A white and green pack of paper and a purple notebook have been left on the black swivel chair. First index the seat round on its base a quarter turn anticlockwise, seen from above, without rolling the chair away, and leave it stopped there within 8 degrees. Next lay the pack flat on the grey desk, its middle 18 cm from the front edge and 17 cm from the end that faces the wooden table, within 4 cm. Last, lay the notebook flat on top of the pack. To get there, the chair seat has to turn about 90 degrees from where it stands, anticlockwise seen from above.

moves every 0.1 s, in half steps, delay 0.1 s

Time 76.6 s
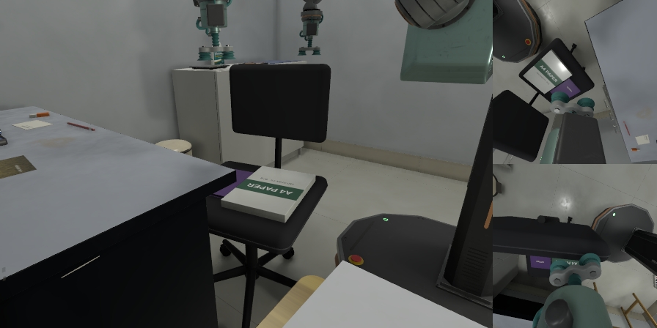C522 R557508520500600499599500489040e620411537 L490505413501600500402501481040e543410446

hold
R500496500500500504500 L503510499500504500500
R500488500502500510500 L504528497499512502500
R500478500502500517500 L507552495499520506500
R500470500503500524500 L511574492498528508500
R502464501503500529500 L514588491498534508500
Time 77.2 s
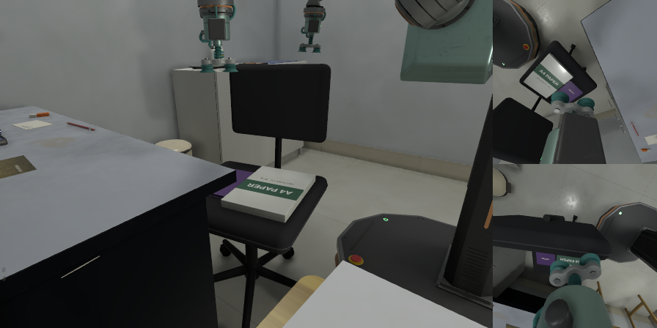C522 R557505520490600500599510489040e623409538 L491513412498600500400498492040e541413447

R501460498504500531500 L514594491498538508500e455556517
R500462500504500531500 L514594491497538510500e453562516
R500464500505500530500 L514594489495538509500
R500470500503500524500 L514594489494538511500
R501480498502500517500 L514594491494536511500
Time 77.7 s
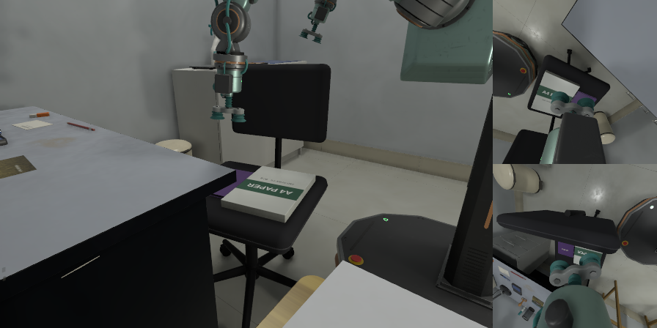C522 R557495520463593504592537490040e635402540 L494538409491600499404491527040e529428451

R500488500502500510500 L514594491495536509500
L514594491494536508500e460584504
L514594491493536510500e463592506
R502502501 L514594491493538510500e468592501
L514594491493538510500e473594500
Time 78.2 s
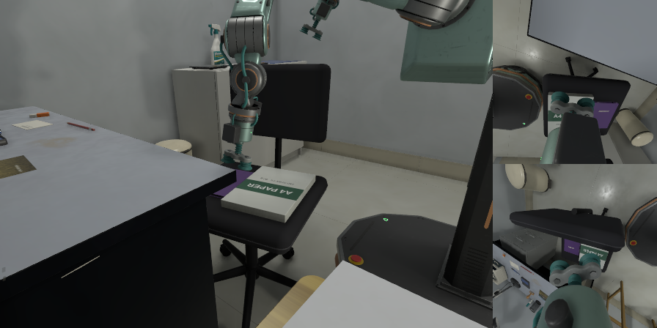C522 R557493520458591504590543490040e639401541 L498563407482598498419486558040e518449452

L514594491491536509500e479598501
L514594489491536509500e486602502
R500500500 L514594491490536511500
L514594491488536510500
L514592491488536510500
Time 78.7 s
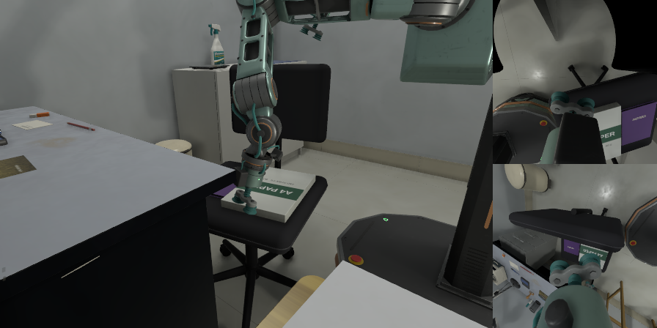C522 R557493520458591504590542490040e639401541 L502589404474596498445487582040e513476452

L514594491489536508500e517604507
L513594493489534508500e525602508
L513592493486534509500e530598507
L512588490486532509500e532590503
L510572494489526508500e531574500
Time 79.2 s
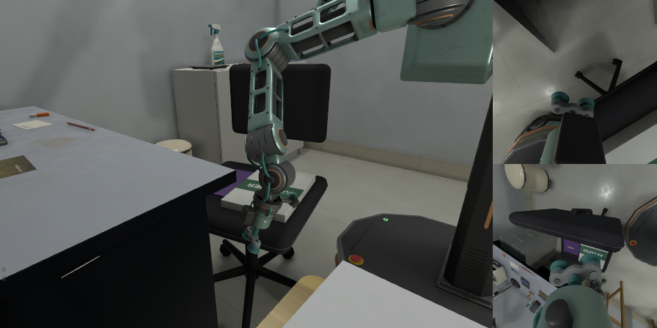C522 R557493520458591504590542490040e639401541 L505614401466594497475494597040e518503453

L507550495492520507500
L504528497494512503500
hold
hold
L500500500
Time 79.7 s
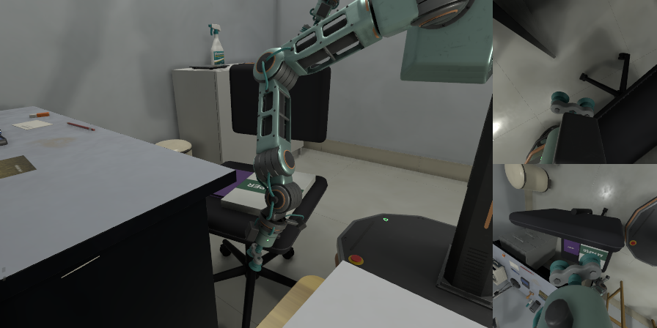C522 R557493520458591504590542490040e639401541 L507624400463593497488499599040e523515453

hold
L504500502
L511500514502500501500
L520500526502502501500
L535498525500506500500
L549500519500510500500
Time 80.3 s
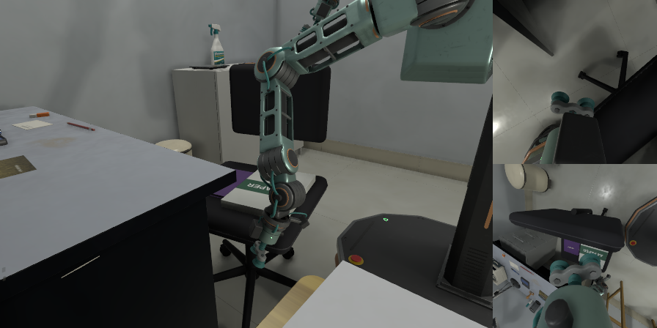C522 R557493520458591504590542490040e639401541 L510624403462593498489498599040e523514455

L563502517500512500500
L571500519498516499500
L583500523496520498500e535522532
R500500500 L592502527497522501500e538524531
L595502534499522502500
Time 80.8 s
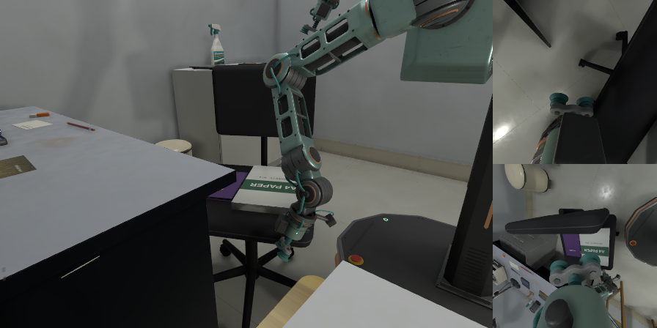C522 R557493520458591504590542490040e639401541 L528624408463593502503499600040e529518461

L592502541500524500500
L587502550503524499500
L582500554504524497500
L577500560505524498500
L574500565505524498500
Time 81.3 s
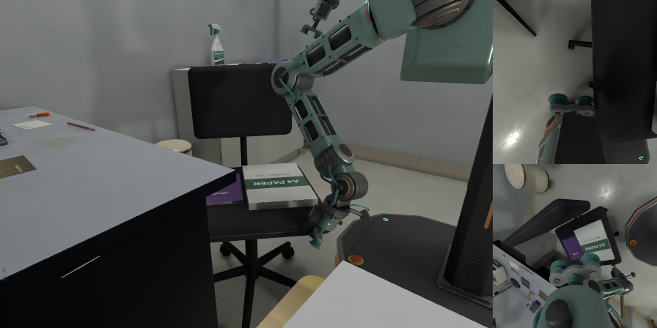C522 R557493520458591504590542490040e639401541 L551624420465593511524497597040e535521466

L567502571508522497500
L562502577509522496500e529500531
L556500583507522495500
L550498587507522495500
L543500587507516495500
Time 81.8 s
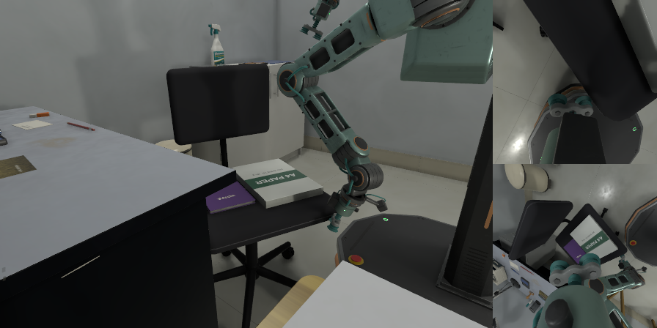C522 R557493520458591504590542490040e639401541 L568624440472593524543490590040e540521470

L539500590505510494500
L533498593506504492500e512472529
L526498593505502494500e516472531
L518498583505502496500e512476524
L512500572503500495500e495482506
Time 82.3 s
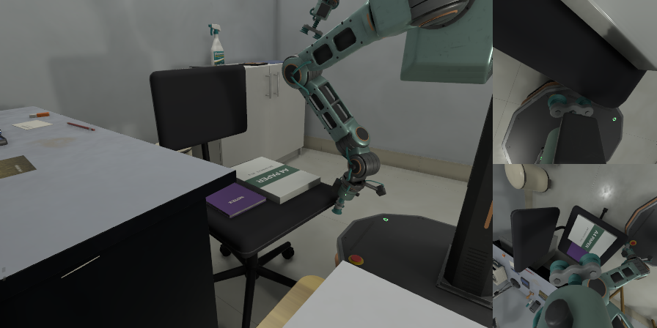C522 R557493520458591504590542490040e639401541 L577624464479593531549482586040e544515478

L507500565502500496500e483488493
L503498560e490490497
L500498556501500498500
L499498554
L497500546503500499500
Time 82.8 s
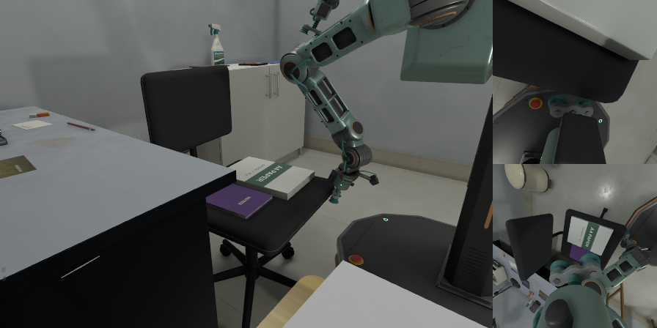C522 R557493520458591504590542490040e639401541 L578624480481593532548480585040e543512479

L496500538
L497500532
L497498528
L498498517
hold
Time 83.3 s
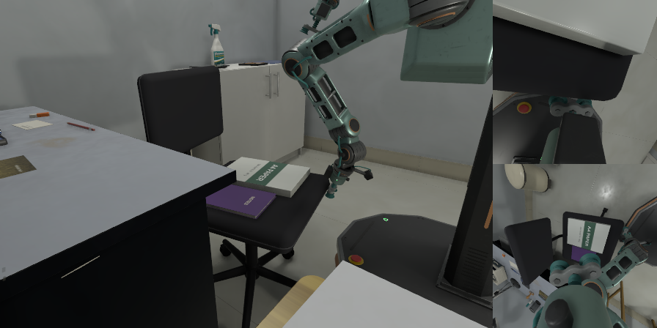C522 R557493520458591504590542490040e639401541 L578624489482593533548480585040e544509481

hold
L501498498
L510486494500502500500
L518468491497506501500
L517440493496508503500
L509418496495508504500e478456502
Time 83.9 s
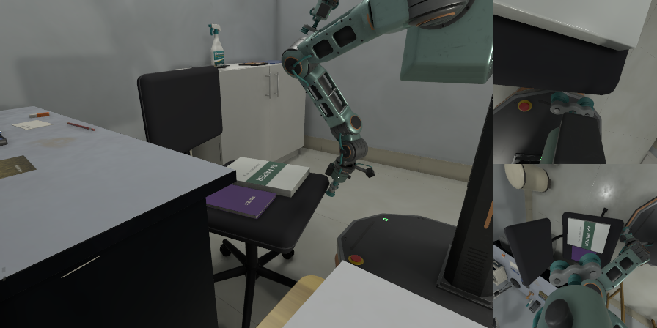C522 R557493520458591504590542490040e639401541 L580621488482593533550480584040e544507482

L493404501495510506500e467444494
L478404504495512506500e468428497
L451420508495512506500e460414490
L424442512492512507500e460408482
L405464514493512505500e450414465
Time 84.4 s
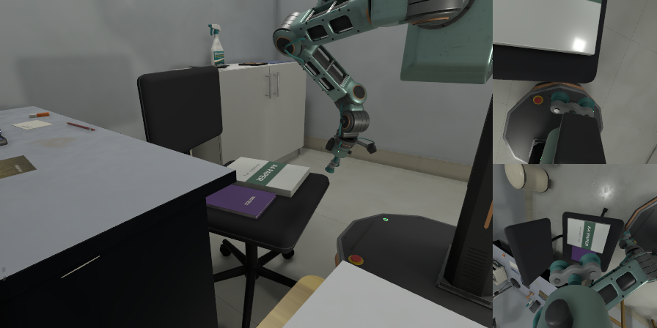C522 R557493520458591504590542490040e639401541 L575598488481593530559486580040e536490481

L396480514493512505500e446434452
L393488515494512503500
L396490514495512504500
L394488513495512504500
L396490514494510503500
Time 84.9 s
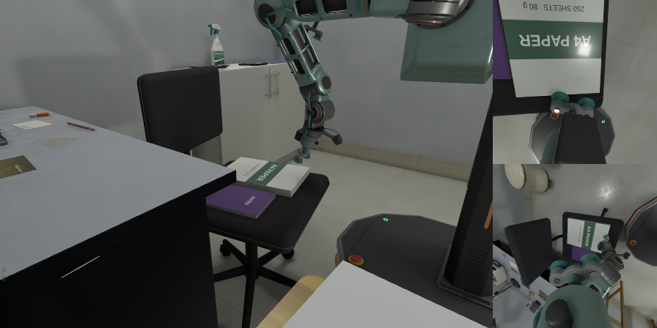C522 R557493520458591504590542490040e639401541 L549592492480594527568494573040e524473469

L401490512494510503500
L410490512495510504500
L430492509496506503500
L454496506496504503500
L478498502
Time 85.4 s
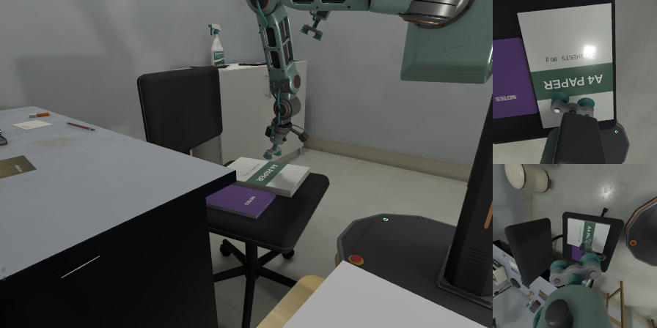C522 R557493520458591504590542490040e639401541 L524590496479595525575499567040e518466461

L493498501
hold
hold
L497512505497500496500
L492528512493500492500
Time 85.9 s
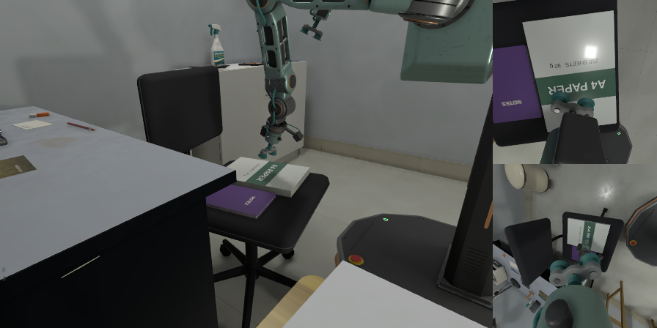C522 R557493520458591504590542490040e639401541 L521590496479595524575500566040e518466461

L486542518486500488500
L482552522482500486460
L483554520484500487500
L488550514489500490500
L494540508
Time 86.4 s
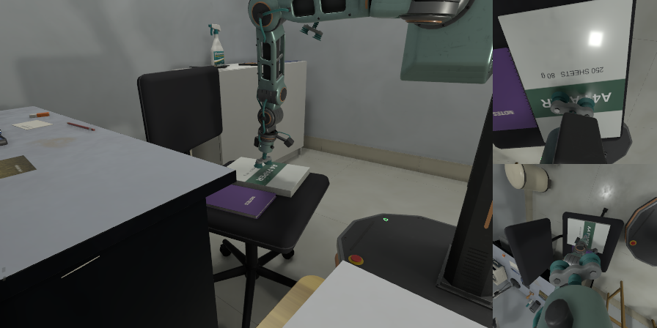C522 R557493520458591504590542490040e639401541 L517602501489599512575500566000e520476465

L496530503499500497500
L500524500
L500520500
L501512498
hold
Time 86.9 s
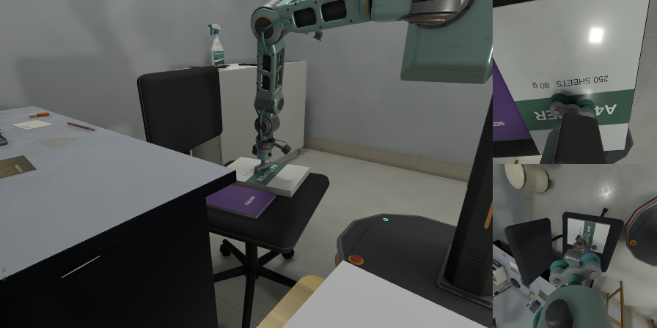C522 R557493520458591504590542490040e639401541 L517609502491599511576500566000e522484467

hold
L502496496
L504486497
L501472498
L500456500
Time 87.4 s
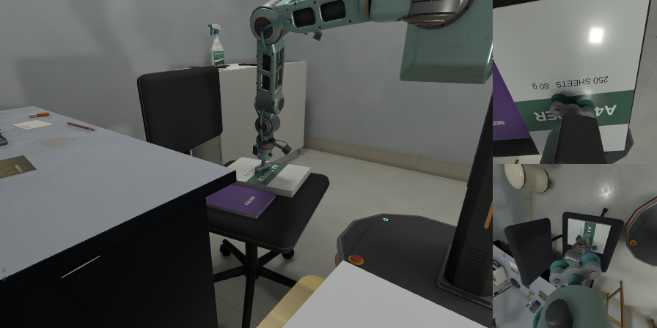C522 R557494520458591504590542490040e639401541 L517609502492599510576499565000e522483467

Re500500500 L502440496e489448487
L505422491e486432479
L507414481
L508418475
L507434474
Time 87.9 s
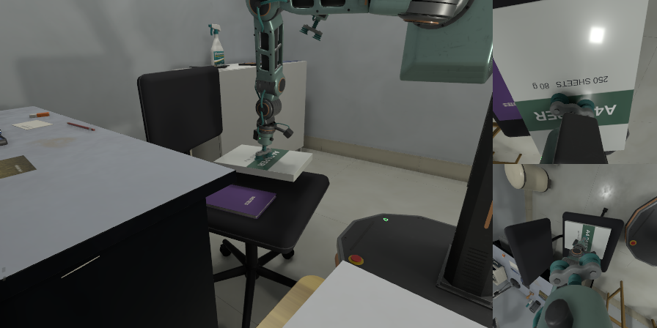C522 R557493520458591504590542490040e639401541 L518592499491599510575500566000e519469463

L505452482
L503474490
hold
hold
hold
L494480486501496503500
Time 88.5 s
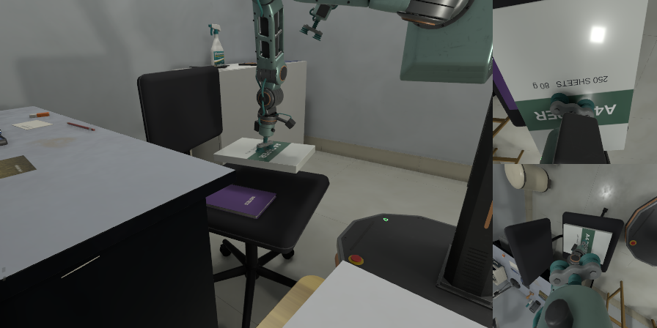C522 R557493520458591504590542490040e639401541 L519585496492599510575500566000e518461459

L487466469502492505500
L477450448502486505500
L470440432502482505500
L465434423502478505500
L464432421501478507500
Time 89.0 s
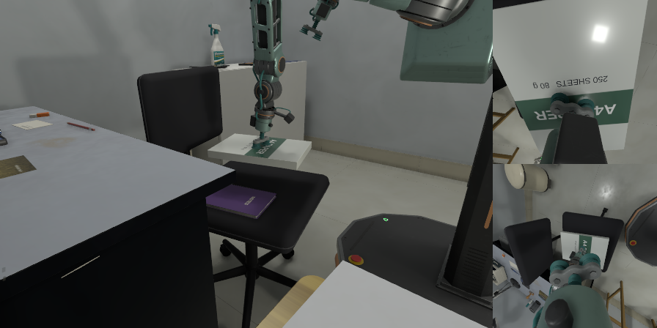C522 R557493520458591504590542490040e639401541 L514577486487599510569502573000e516452451

L464430418501478507500
L464430418503478508500
L464430418503476508500
L464432421503478508500e508454410
L464430421503478508500
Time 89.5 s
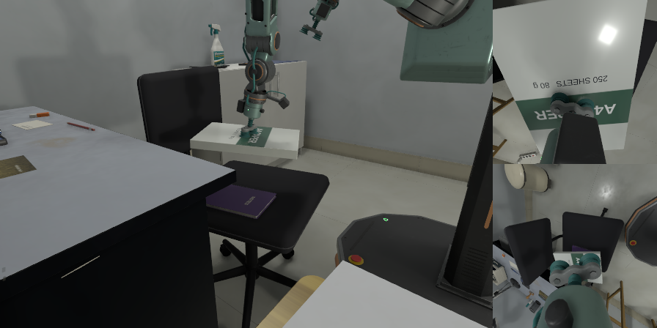C522 R557493520458591504590542490040e639401541 L504560464480598507551504586000e515437429

L464430418503478508500
L464432418503478508500
L463434420504478509500
L459436418504476509500
L456440414503474506500
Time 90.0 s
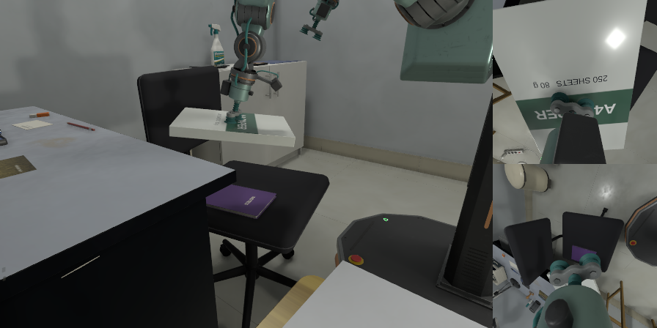C522 R557493520458591504590542490040e639401541 L493544443473596505532504595000e521426404

L452448414504474505500
L448454413504474505500
L447460412504474505500
L442466412503472504500e523506447
L440476412503472504500
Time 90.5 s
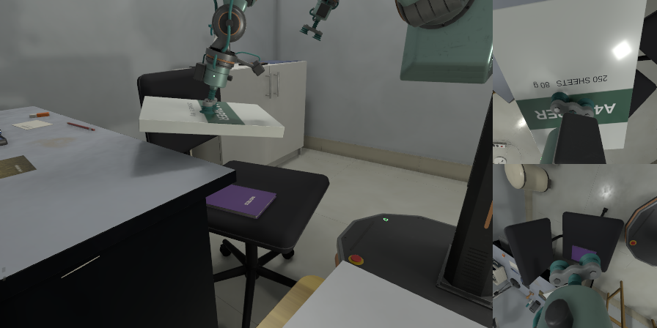C522 R557493520458591504590542490040e639401541 L480532420469595503509500600000e530422383

L437484413504472502500e505508482
L434490414503470499500e494506503
L433496416503470499500e485518503
L435500417503472499500
L435504417503472499500
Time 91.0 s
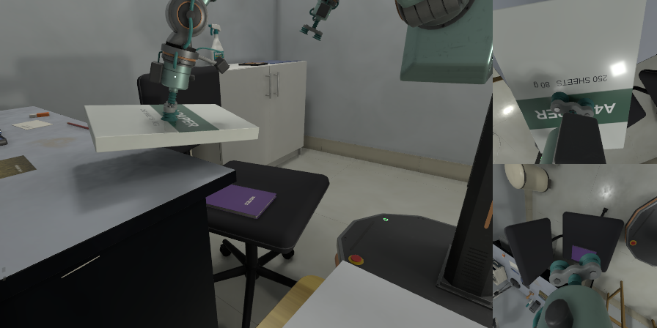C522 R557493520458591504590542490040e639401541 L463531397472596498482497598000e529426377

L433506416501470498500
L433508420499472497500
L440512433500476496500
L446520447501482494500
L455530465500490491500
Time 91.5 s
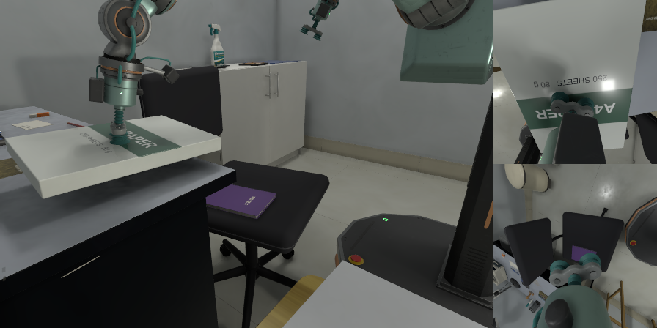C522 R557493520458591504590542490040e639401541 L445535376479598494457496590000e521439378

L464536482498496490500
L479530493499500493500
L489522499
L497516501
L501514503
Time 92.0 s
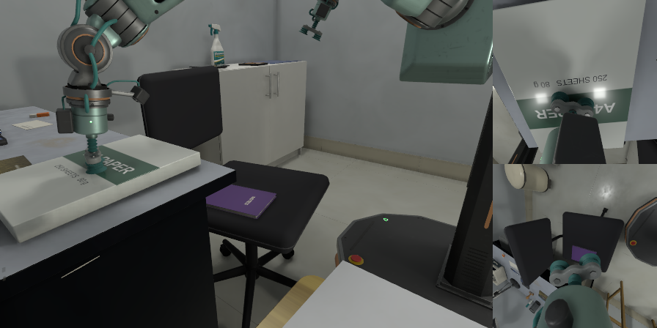C522 R557493520458591504590542490040e639401541 L437546371488599493453500588000e512455385

L501514503
hold
L502514501
hold
L502520501501500498530
hold
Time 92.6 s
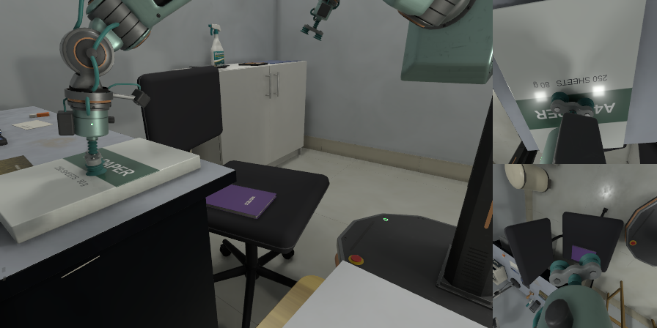C522 R558493520458591504590542490040e639401541 L437546371487599493453500588000e511456386

hold
hold
hold
L502502501
L504500502
